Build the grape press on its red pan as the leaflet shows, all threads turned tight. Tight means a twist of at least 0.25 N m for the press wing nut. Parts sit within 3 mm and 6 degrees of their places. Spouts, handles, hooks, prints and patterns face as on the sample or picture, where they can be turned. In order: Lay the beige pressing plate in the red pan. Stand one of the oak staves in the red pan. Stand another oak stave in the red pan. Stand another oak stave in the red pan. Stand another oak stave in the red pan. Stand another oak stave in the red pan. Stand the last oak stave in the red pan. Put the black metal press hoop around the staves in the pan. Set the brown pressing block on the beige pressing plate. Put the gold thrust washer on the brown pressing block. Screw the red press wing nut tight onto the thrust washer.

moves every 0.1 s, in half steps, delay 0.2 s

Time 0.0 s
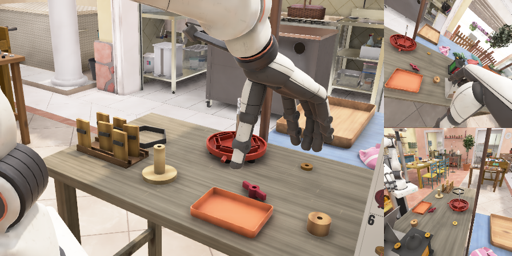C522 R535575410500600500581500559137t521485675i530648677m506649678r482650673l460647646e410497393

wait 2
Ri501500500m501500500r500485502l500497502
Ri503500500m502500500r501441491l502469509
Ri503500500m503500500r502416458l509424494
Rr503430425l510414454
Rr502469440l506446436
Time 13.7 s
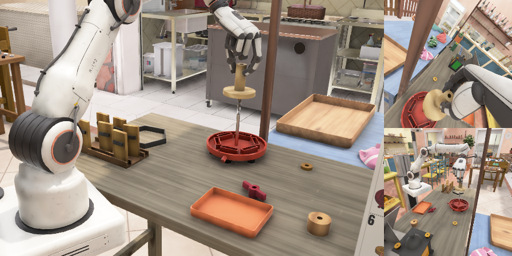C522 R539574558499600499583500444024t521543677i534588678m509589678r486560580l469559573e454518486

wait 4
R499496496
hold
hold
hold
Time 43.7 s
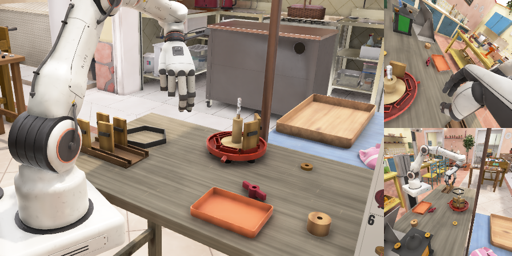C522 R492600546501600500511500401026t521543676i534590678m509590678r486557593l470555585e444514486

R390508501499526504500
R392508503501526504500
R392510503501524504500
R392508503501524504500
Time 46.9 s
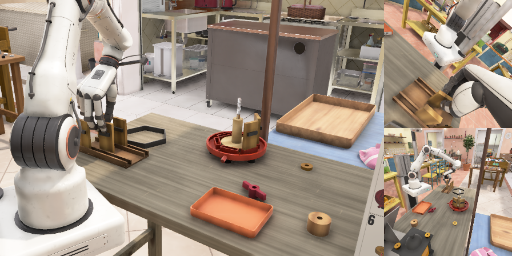C522 R428621550500600500458500409011t521548677i534580679m509581678r486557593l470555585e428513489

Rt500505499i499497499m500498499
Rt501511497i498495498m499497498r500500498l500501498
Rt501517495i498492497m499496497r500500496l501500496
Rt502518494i498491496m499494496r500500496l501501496
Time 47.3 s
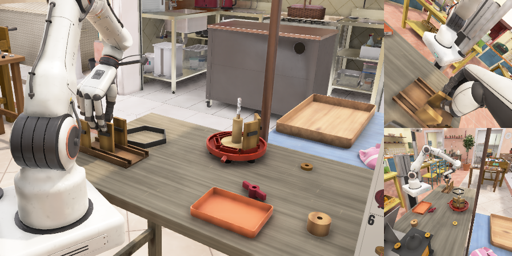C522 R428621550500600500458500409009t521548677i534578679m509579678r486557593l470555585e428513489

Ri498490497m499492497r500500496l501501496
Rr500500496l501501496
Rt502516495m500492497r500500496
Rt502517495r499501496l500501497
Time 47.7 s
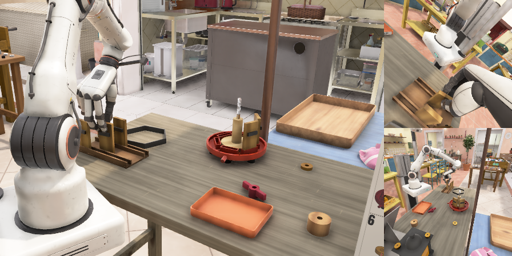C522 R428621550500600500458500409007t521550677i534578679m509579678r486558588l470557580e428513489

Rr499501496l500501497
hold
Rr500501497l500501497
hold
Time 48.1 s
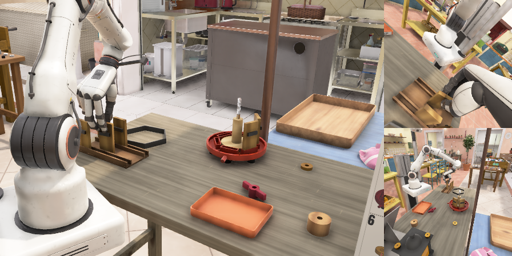C522 R428621550500600500458500409007t521550677i534577679m509578678r486558583l470558575e428513489

R502500500
Rr499502498l500501499
hold
hold
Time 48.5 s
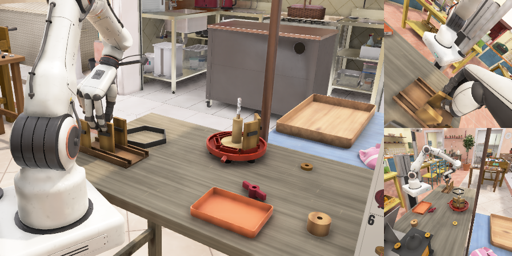C522 R428621550500600500458500409007t521550677i534577679m509578678r486559581l469559573e428513489

R501486496
R500470498
R500448498
R502428498500498500500
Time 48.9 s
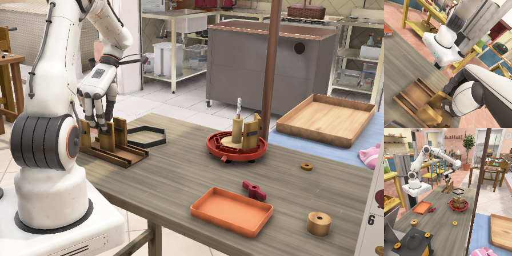C522 R428619550500600500458500409007t521550677i534577679m509578678r485560580l469560572e428513489

R509408497500494500500
R514396500500490500500
R526396503498482500500
R540406505498472498500
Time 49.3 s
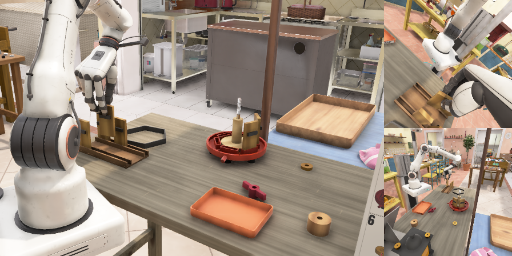C522 R429603550499600501461501408007t521550677i534577679m509578678r485560580l469560572e428510484

R555424510498460498500
R563446511498452498500
R575464513498444498500
R585482513498438498500
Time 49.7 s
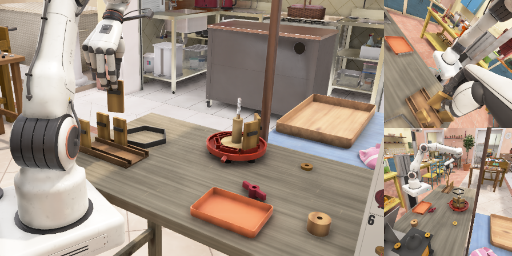C522 R439584552499600501484501401007t521550677i534577679m509578678r485560580l469560572e428509482

R593494515499432496500
R595500517499432496500
R595498517499432496500
R593498515501432496500
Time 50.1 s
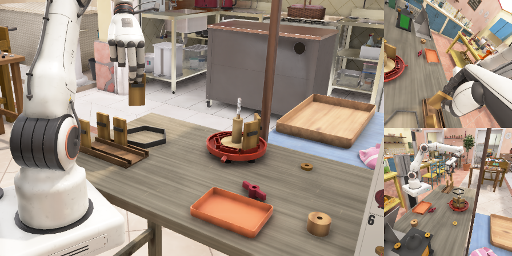C522 R457580555498600501530501405007t521550677i534577679m509578678r485560580l469560572e429509483

R593498515503430496500
R593498516503430496500
R593498516503432496500
R595496517503430496500
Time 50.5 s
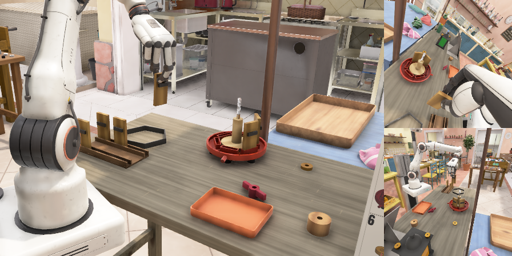C522 R477581559498600499573501431007t521550677i534577679m509578678r485560580l469560572e431507478

R593496515505432497500
R593496515505432497500
R591498514505434497500
R593498515505432497500
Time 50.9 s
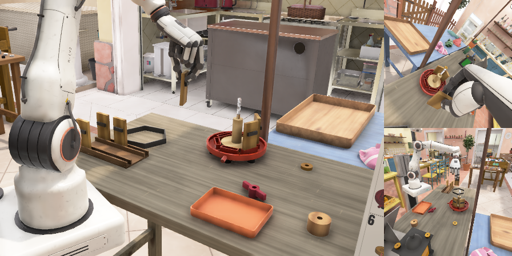C522 R497581562498600499597502476007t521550677i534577679m509578678r485560580l469560572e433503470

R591498514505432497500
R591498514505432497500
R589498514505436497500
R579498510507444497500
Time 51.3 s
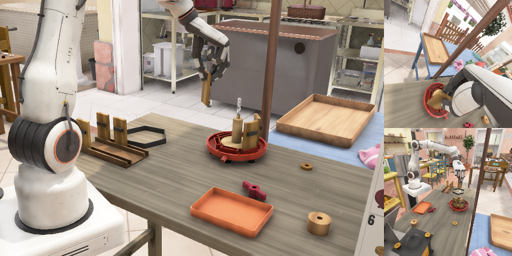C522 R517581566498600498596502527007t521550677i534577679m509578678r485560580l469560572e437502464

R572498509507450497500
R568506508505452497500
R567518510505454497500
R565530510504456499500
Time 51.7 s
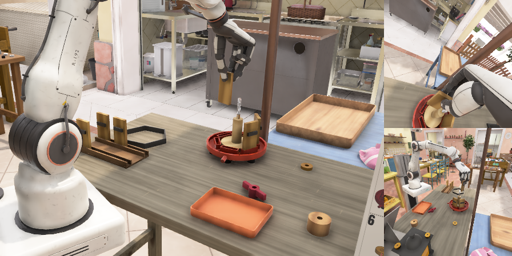C522 R533581569499600498577502563007t521550677i534577679m509578678r485560580l469560572e445504465

R556540506504462499500
R544552504504468499500
R532562504504478499500
R520568502502486500500
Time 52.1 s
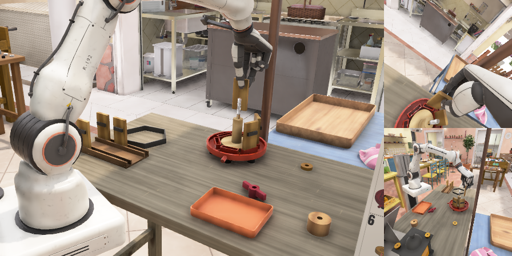C522 R546589571500600499554501584007t521550677i534577679m509578678r485560580l469560572e457510470

R510570500502494500500
R504560499502498498500
R500544498
R498526498
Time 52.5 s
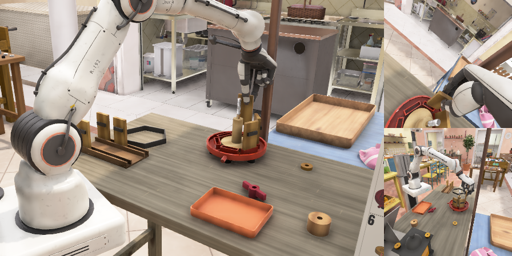C522 R550603572500600499546501589007t521550677i534577679m509578678r485560580l469560572e464515473

R498512498
hold
hold
hold
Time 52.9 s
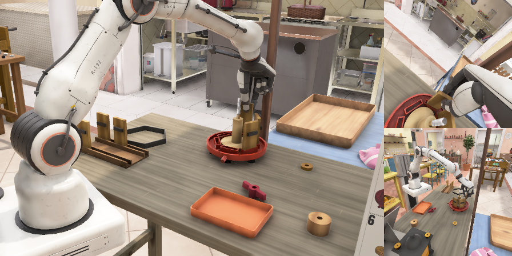C522 R550608572500600500545500589007t521550677i534577679m509578678r485560580l469560572e464516474

hold
R498496498
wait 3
R498502498502502502500
R498504498504504503500
R498508498506506501500t503517495m499492496r500501500
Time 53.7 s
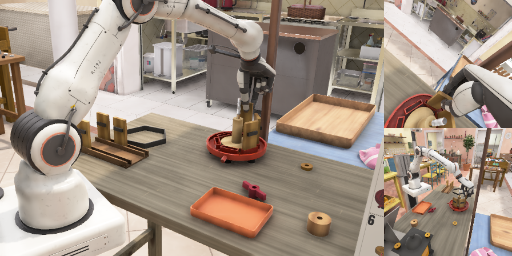C522 R550608572500600500546500589007t521550677i534577679m509578678r485560580l469560572e464516474

R498508498506508501500
R498508498
R500506498
R500506498
